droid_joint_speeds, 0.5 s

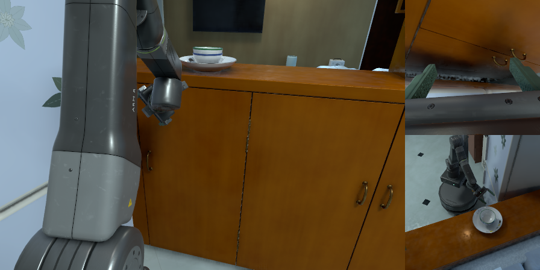R joints -53 32 89 90 28 -47, 342 549 349, 8 89 -45, 48 -43 -77, 110. Torso joints 232. Camera 72 -262 634, 46 78 -41, 86 -50 1

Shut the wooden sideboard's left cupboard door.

done
